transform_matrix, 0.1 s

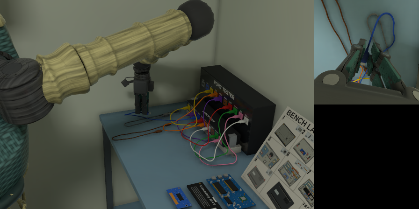R 768 -91 87, 0 1 -100, 93 36 1, 15. Base. Camera -471 -927 862, 76 47 -45, 53 -85 2
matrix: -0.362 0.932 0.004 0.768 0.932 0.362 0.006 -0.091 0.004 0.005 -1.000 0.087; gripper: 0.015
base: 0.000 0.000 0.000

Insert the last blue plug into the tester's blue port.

matrix: -0.410 0.912 -0.008 0.786 0.912 0.410 0.001 -0.105 0.004 -0.007 -1.000 0.141; gripper: 0.000
